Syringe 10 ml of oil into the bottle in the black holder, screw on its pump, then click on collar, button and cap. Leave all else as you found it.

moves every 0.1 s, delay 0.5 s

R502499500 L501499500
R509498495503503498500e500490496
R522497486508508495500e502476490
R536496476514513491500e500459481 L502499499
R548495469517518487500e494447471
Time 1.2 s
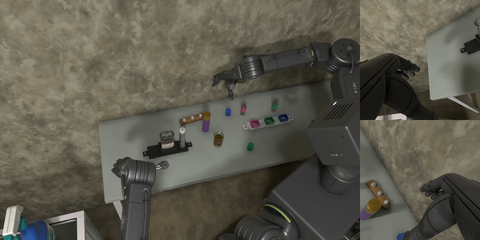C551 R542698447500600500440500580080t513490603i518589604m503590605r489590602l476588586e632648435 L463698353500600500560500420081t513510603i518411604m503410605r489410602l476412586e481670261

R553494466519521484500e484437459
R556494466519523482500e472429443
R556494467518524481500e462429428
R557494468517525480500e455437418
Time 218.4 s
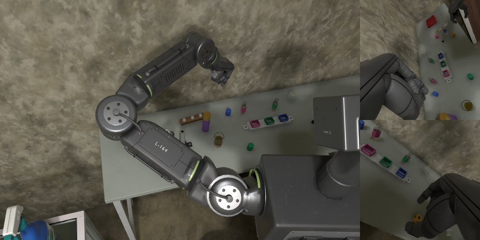C551 R635713409500600500493500600022t512515604i513564605m505537562r492534555l482533550e702654349 L534662419500600500415500448000t517463567i514460605m505463563r492466556l482467550e462630356

hold
hold
hold
hold
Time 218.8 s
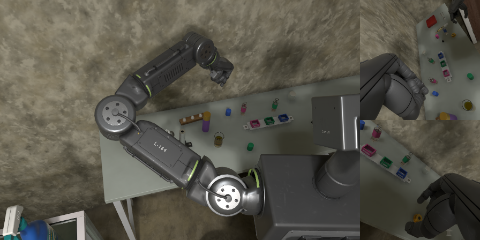C551 R635713409500600500493500600022t512515604i513564605m505537562r492534555l482533550e702654349 L534661419500600500415500448000t517463567i514460605m505463563r492466556l482467550e461630356

hold
hold
hold
hold
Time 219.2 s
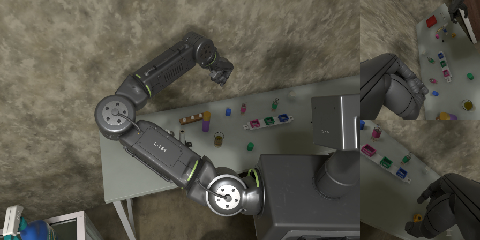C551 R635713409500600500493500600022t512515604i513564605m505537562r492534555l482533550e702654349 L534662419500600500415500448000t517463567i514460605m505463563r492466556l482467550e461630356

hold
hold
hold
R505508504500502500500
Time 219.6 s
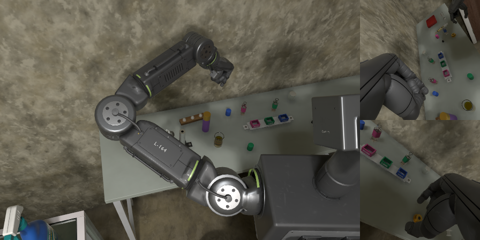C551 R635713409500600500493500600022t512515604i513564605m505537562r492534555l482533550e702654349 L534662419500600500415500448000t517463567i514460605m505463563r492466556l482467550e461630356

R511518511500504500500
R519529519500507500500
R524535525500509500500
R529537529501511500500
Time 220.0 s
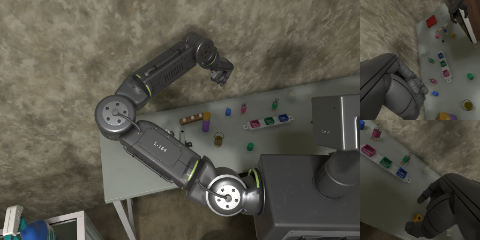C551 R635713409500600500493500600022t512515604i513564605m505537562r492534555l482533550e702654349 L534662419500600500415500448000t517463567i514460605m505463563r492466556l482467550e461630356

R531537531501511500500
R532536532501512499500
R531534531501512499500
R528530527501510499500e490507518
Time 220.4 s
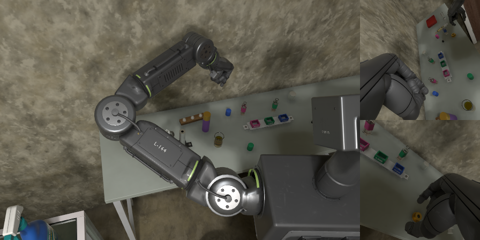C551 R639720414500600499498501600022t512515604i513564605m505537562r492534555l482533550e702656349 L534661419500600500415500447000t517463567i514460605m505463563r492466556l482467550e461630356

R522524522501508500500e492506514
R514515513501505500500
hold
hold
